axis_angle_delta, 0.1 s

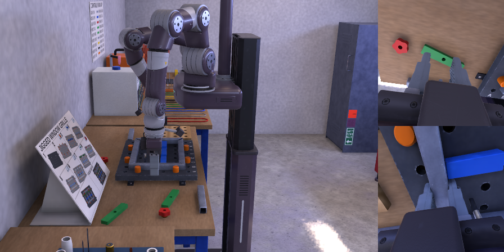R 228 -108 55, 0 0 -100, -1 100 0, 25. L 219 411 126, 0 0 -100, 1 -100 0, 35. Base. Camera 161 1751 692, -4 -96 -29, -100 4 2

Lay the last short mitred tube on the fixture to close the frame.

right position: 0.0 0.0 -0.4; rotation: -0.09 0.97 -0.22 0.1; gripper: 0.0
base: 0.0 0.0 0.0
